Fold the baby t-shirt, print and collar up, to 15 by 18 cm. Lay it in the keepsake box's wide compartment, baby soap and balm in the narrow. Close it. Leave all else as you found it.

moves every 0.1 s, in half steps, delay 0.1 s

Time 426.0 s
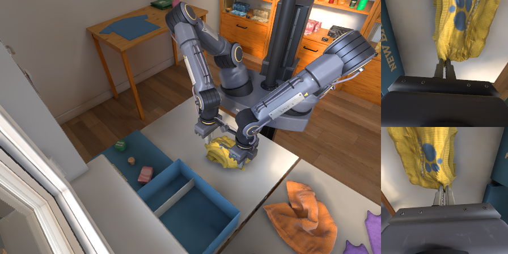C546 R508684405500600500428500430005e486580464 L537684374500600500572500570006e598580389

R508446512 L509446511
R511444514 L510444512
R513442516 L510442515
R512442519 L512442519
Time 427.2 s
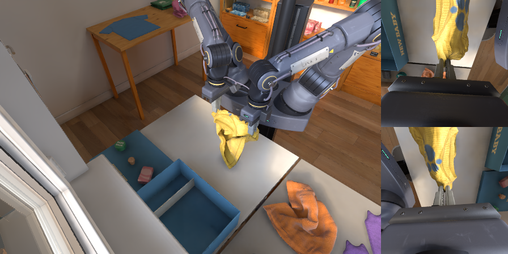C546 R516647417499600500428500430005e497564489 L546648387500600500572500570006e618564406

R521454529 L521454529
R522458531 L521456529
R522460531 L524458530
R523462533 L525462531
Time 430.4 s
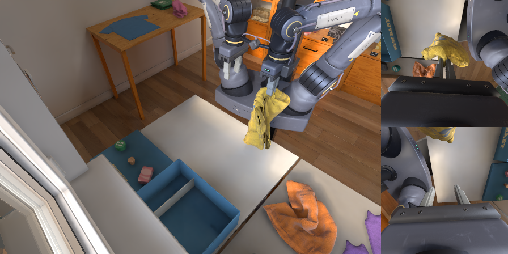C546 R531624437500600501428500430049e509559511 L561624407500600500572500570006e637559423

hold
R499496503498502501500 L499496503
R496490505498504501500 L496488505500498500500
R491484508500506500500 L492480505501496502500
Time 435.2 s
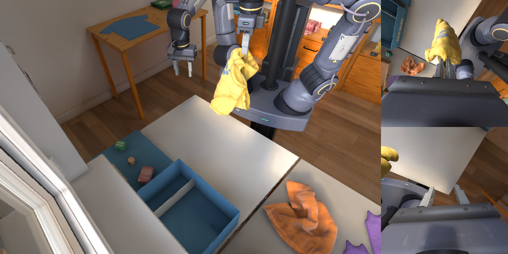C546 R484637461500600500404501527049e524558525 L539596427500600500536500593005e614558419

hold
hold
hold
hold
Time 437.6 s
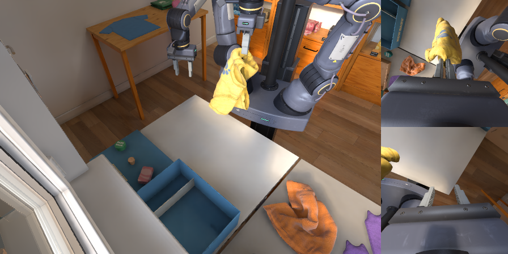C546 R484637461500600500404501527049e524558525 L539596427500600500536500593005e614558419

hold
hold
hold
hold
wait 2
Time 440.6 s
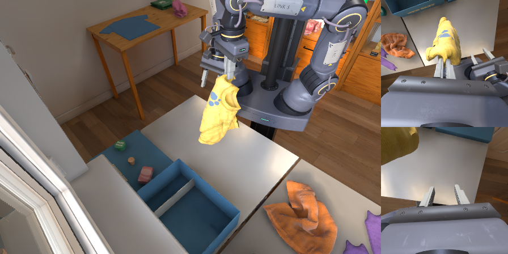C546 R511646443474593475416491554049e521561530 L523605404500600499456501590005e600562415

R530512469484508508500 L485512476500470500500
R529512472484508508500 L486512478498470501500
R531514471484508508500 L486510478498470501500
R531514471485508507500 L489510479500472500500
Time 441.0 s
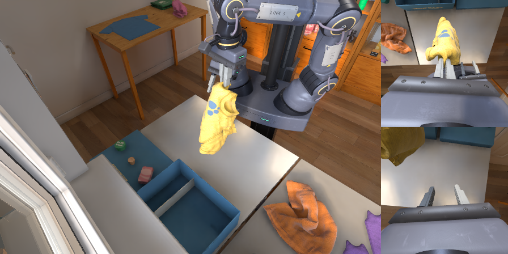C546 R516648437467588467420492559049e516560523 L520608399500600499438500578005e596564414

R529514472485508507500 L489510479500472500500
R528514473485508507500 L490510480500472500500
R528514473485508507500 L491510482500474500500
R526512474485508507500 L491510482501476502500
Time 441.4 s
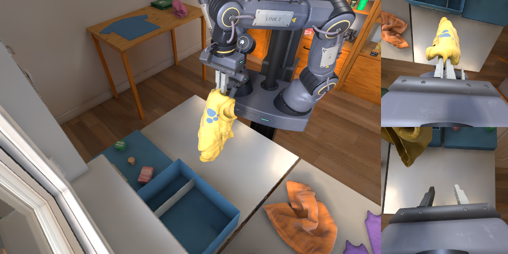C546 R522652430460583460424494564049e508559508 L517610395500600499424500564005e592566414

R524512475487508506500 L491510482499476503500
R523512476487506506500 L493508485498478501500
R522512479487506506500 L494506487500478500500
R520512480489506505500 L494506487500480500500
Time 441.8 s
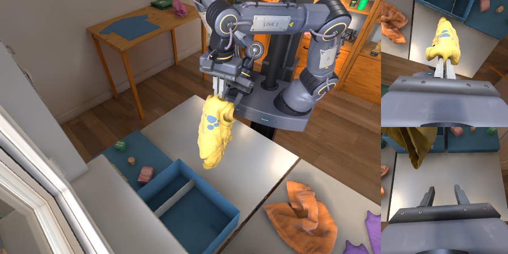C546 R527655425454577455427497568049e505561490 L515613391500600499414500551005e590567413

R519510481492506505500 L495506489500482500500
R516510485492504505500 L495506492500484500500
R516508487493504504500 L496504493500486500500
R512506490495502503500 L497504495498488501500
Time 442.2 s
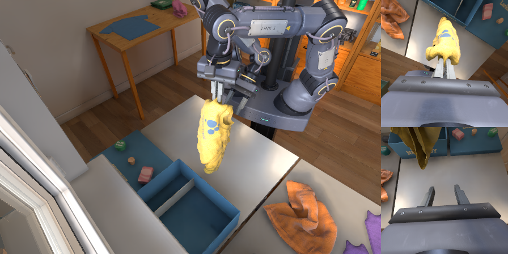C546 R530657421450572452430499571049e507563476 L513614388500600500408500540005e587568412

R507504493497502502500 L501502497498492501500
hold
hold
R501498502
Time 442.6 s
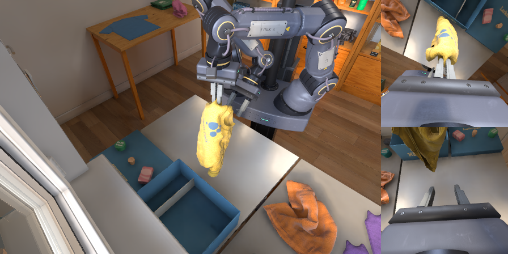C546 R531658420448570451431499572049e509564471 L513615388500600499406500535005e587568412

hold
hold
hold
hold
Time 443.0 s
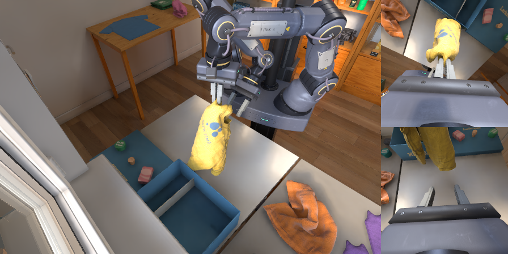C546 R531658420448571451431499572049e509564471 L513615388500600499407500535005e587568412

hold
hold
hold
hold
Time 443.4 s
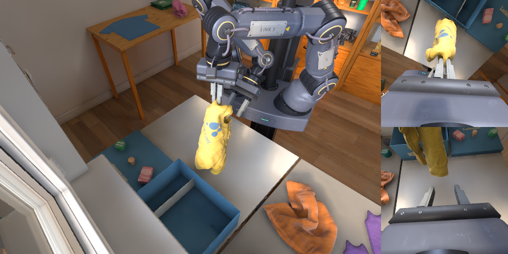C546 R531658420448571451431499572049e509564471 L513615388500600499407500536005e587568412

hold
hold
hold
hold
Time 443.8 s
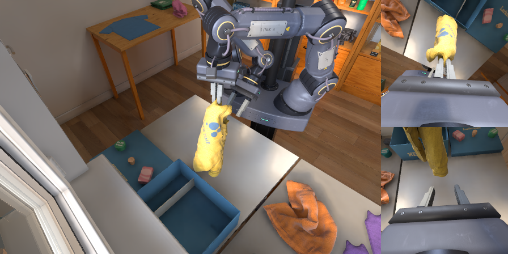C546 R531658420448571451431499572049e509564471 L513615388500600499407500536005e587568412

hold
hold
hold
hold
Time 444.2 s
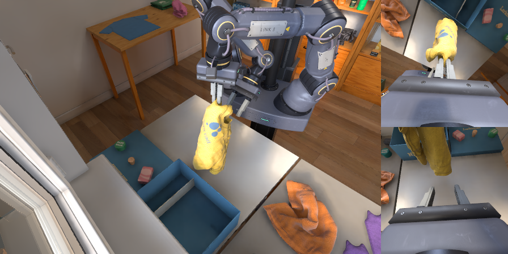C546 R531658420448571451431499572049e509564471 L513615388500600499407500536005e587568412

hold
hold
hold
hold
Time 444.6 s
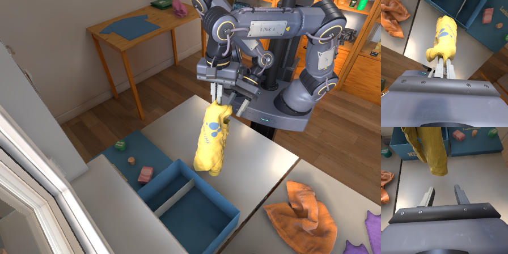C546 R531658420448571451431499572049e509564471 L513615388500600499407500536005e587568412

hold
hold
hold
hold
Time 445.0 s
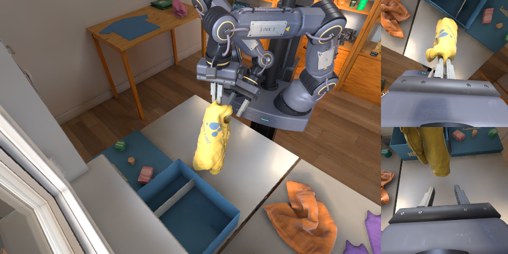C546 R531658420448571451431499572049e509564471 L513615388500600499407500536005e587568412

hold
hold
hold
hold
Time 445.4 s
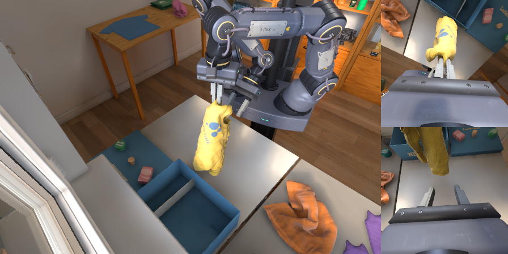C546 R531658420448571451431499572049e509564471 L513615388500600499407500536005e587568412

hold
hold
hold
hold
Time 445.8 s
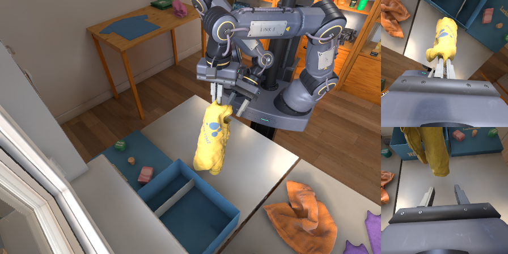C546 R531658420448571451431499572049e509564471 L513615388500600499407500536005e587568412

hold
hold
hold
hold
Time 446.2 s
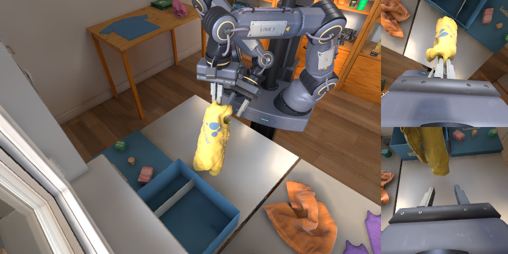C546 R531658420448571451431499572049e509564471 L513615388500600499407500536005e587568412

hold
hold
hold
hold
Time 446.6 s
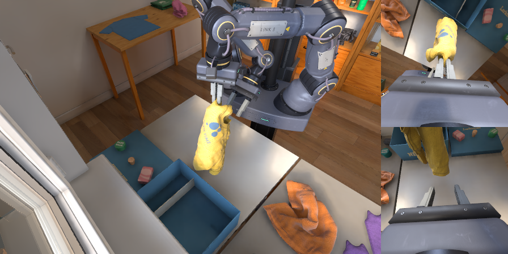C546 R531658420448571451431499572049e509564471 L513615388500600499407500536005e587568412

hold
R500506496498500501540
R498512489497500502540
R494518483495500503540
R491520479495500503540
R490522478496498505540
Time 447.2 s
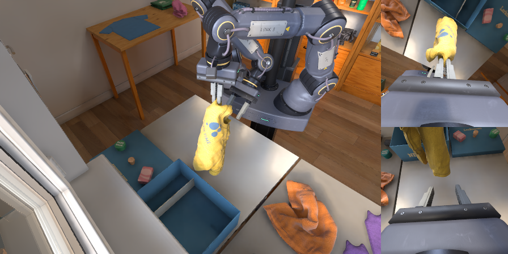C546 R530661417447569450431500572068e509566465 L513615388500600499407500536005e587568412

R489522476494498506535e497522459
R484524475
R481526474495500503500
R477526475
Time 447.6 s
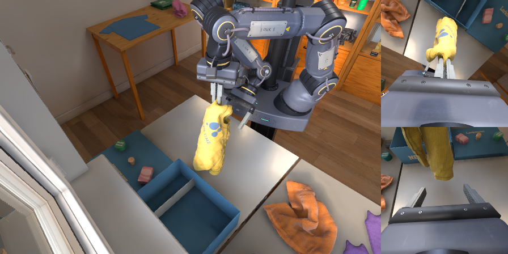C546 R528665412446566448430500572102e509569459 L513615388500600499407500536005e587569412

R478524476 L501498502
R475524476
R474524474
R475520476
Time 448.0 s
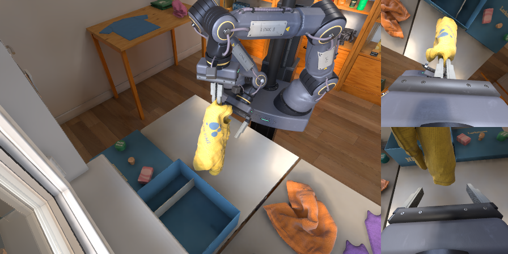C546 R522671406445564447431500572110e507574454 L513615388500600499407500536005e587569412

R478518476
R479516478
R480514480
R483510485
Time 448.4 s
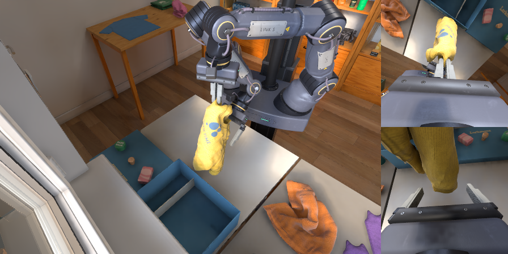C546 R517675401445564447431500572110e504577452 L513615388500600499407500536005e587569412

R485508488
hold
R499500498
hold
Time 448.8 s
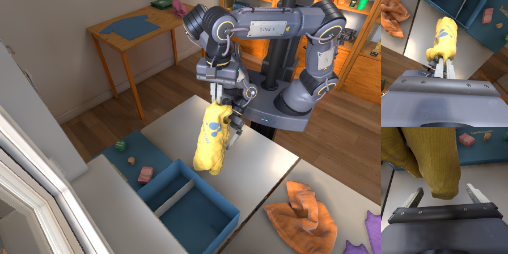C546 R514677398445564447431500572110e502579451 L513615387500600499407500536005e587569412

hold
R501498502500500500492
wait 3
R501500502500500500492
hold
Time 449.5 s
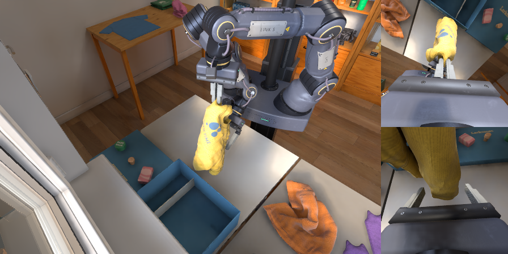C546 R514677398445564447430500572102e502578451 L513615387500600499407500536005e587569412

R501498502500500500492
R503498501
R503498501498500501492
hold
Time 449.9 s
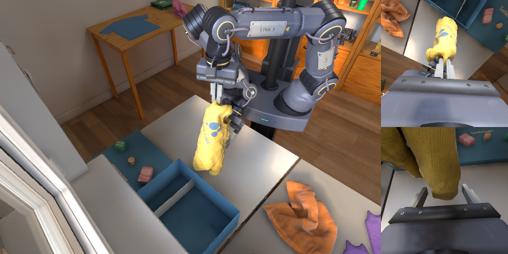C546 R514677398445565447430500572087e502578451 L513615388500600499407500536005e587569412

R501500502500500500492
hold
R501498502500500500492
hold
